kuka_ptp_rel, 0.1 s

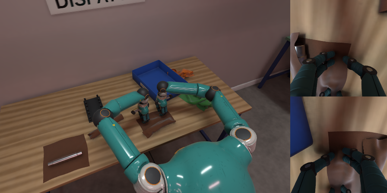R joints 102 41 -66 86 86 -95 -123, 534 -56 17, -1 -1 -100, -99 -16 2, 18, tips 0 -18 145, 12 17 147, -12 17 147. L joints 120 49 -94 92 -76 75 75, 521 79 17, -2 0 -100, 99 17 -2, 19, tips 0 18 145, 12 -17 147, -12 -17 147. Torso joints 410. Base. Camera -138 345 977, 64 -27 -72, -38 -93 1

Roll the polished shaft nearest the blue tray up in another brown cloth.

R: PTP_REL {A1 -0.02, A2 0.03, A3 0.01, A4 0.14, A5 0.00, A6 -0.01, A7 0.11}
R: GRIP(10.4)
R: SET_thumb({thumb_x 0.0, thumb_y 1.1, thumb_z 0.0})
R: SET_index({index_x 0.0, index_y -1.3, index_z 0.0})
R: SET_middle({middle_x 0.0, middle_y -1.5, middle_z 0.0})
L: PTP_REL {A1 0.00, A2 0.00, A3 0.00, A4 0.09, A5 -0.02, A6 -0.02, A7 0.09}
L: GRIP(10.2)
L: SET_thumb({thumb_x 0.0, thumb_y -1.3, thumb_z -0.1})
L: SET_index({index_x 0.0, index_y 1.4, index_z 0.0})
L: SET_middle({middle_x 0.0, middle_y 1.1, middle_z 0.0})
